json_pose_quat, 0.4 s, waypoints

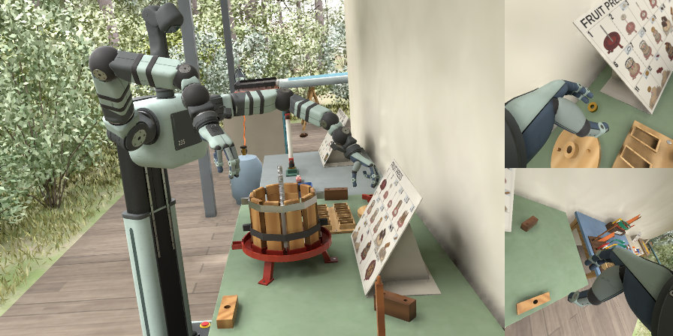R 551 -356 383, 1 1 -100, 89 -45 0, 57, tips 13 4 104, 20 74 105, 5 74 105, -8 34 55. L 624 327 155, 4 -38 -92, -100 -8 -1, 52, tips 13 -7 104, 20 -72 106, 5 -71 105, -9 -33 55. Base. Camera 1293 -1326 686, -55 80 -24, 83 54 -10
{"right": {"position": [0.551, -0.356, 0.383], "rotation": [0.004, -0.851, -0.525, -0.006], "gripper": 0.057, "thumb": [0.013, 0.004, 0.104], "index": [0.020, 0.074, 0.105], "middle": [0.005, 0.074, 0.105], "ring": [-0.008, 0.034, 0.055]}, "left": {"position": [0.624, 0.327, 0.155], "rotation": [0.127, 0.719, -0.667, 0.147], "gripper": 0.052, "thumb": [0.013, -0.007, 0.104], "index": [0.020, -0.072, 0.106], "middle": [0.005, -0.071, 0.105], "ring": [-0.009, -0.033, 0.055]}, "base": [0.000, 0.000, 0.000]}

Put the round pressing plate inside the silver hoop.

{"right": {"position": [0.576, -0.399, 0.387], "rotation": [0.000, -0.833, -0.553, 0.000], "gripper": 0.058, "middle": [0.006, 0.074, 0.105], "ring": [-0.009, 0.034, 0.055]}, "left": {"position": [0.627, 0.440, 0.089], "rotation": [0.122, 0.826, -0.511, 0.206], "index": [0.020, -0.072, 0.105], "ring": [-0.009, -0.034, 0.055]}}
